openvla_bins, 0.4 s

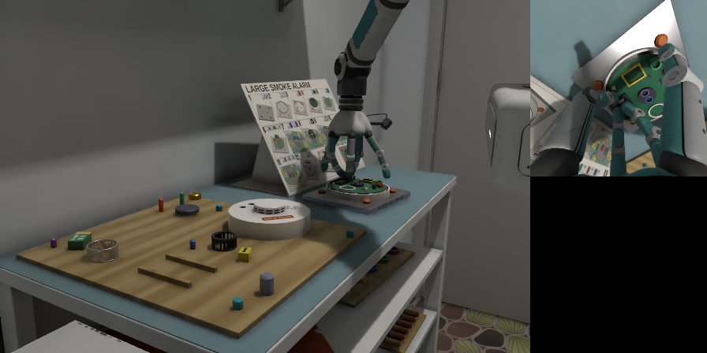R 206 -14 1209, -2 99 15, -65 10 -75, 12, tips 0 -14 145, 89 -29 145, 7 10 146, -9 11 147, -89 -29 145. Base. Camera 326, 0 -97 -23

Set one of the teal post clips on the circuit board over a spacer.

109 120 78 130 128 128 37 128 126 129 140 124 120 130 131 128 127 130 128 115 124 119 128 128 128
